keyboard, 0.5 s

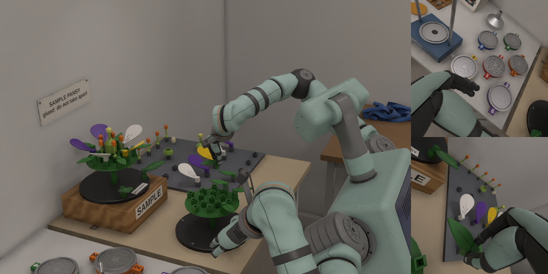R 14 739 1487, 14 99 7, -42 -1 91, 3, tips 13 27 105, 13 49 106, 5 37 57. L 35 641 959, 5 48 88, 73 -62 29, 81, tips 13 10 103, 18 -89 104, 3 -89 105. Base. Camera 1680, -1 41 91, 100 3 0

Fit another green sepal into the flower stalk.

R> a48 f9 s117 q16 x3 thumb 1 0 -1 index 0 1 0
